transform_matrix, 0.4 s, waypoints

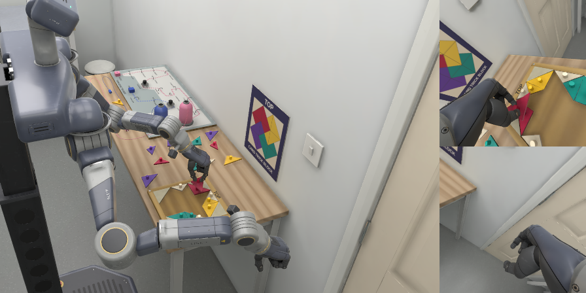R 476 -559 144, 0 0 -100, 100 0 0, 18, tips 15 24 125, 15 70 126, 7 43 74, -10 40 66, -22 39 60. L 483 -70 76, 0 0 -100, -86 51 0, 1, tips 15 -35 124, 16 -58 126, 6 -44 66, -10 -42 59, -21 -40 54. Base. Camera -54 -1153 1094, 40 71 -58, 89 -44 8
right matrix: 0.001 1.000 -0.003 0.476 1.000 -0.001 0.000 -0.559 0.000 -0.003 -1.000 0.144; gripper: 0.018; thumb: 0.015 0.024 0.125; index: 0.015 0.070 0.126; middle: 0.007 0.043 0.074; ring: -0.010 0.040 0.066; little: -0.022 0.039 0.060
left matrix: -0.508 -0.862 0.002 0.483 -0.862 0.508 0.004 -0.070 -0.005 0.001 -1.000 0.076; gripper: 0.001; thumb: 0.015 -0.035 0.124; index: 0.016 -0.058 0.126; middle: 0.006 -0.044 0.066; ring: -0.010 -0.042 0.059; little: -0.021 -0.040 0.054
base: 0.000 0.000 0.000

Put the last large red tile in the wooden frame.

right matrix: 0.001 1.000 -0.003 0.476 1.000 -0.001 0.000 -0.559 0.000 -0.003 -1.000 0.143; ring: -0.010 0.040 0.065; little: -0.021 0.039 0.059
left matrix: -0.691 -0.723 0.004 0.476 -0.723 0.691 -0.003 -0.104 -0.001 -0.005 -1.000 0.062; gripper: 0.000; thumb: 0.015 -0.040 0.123; index: 0.017 -0.053 0.123
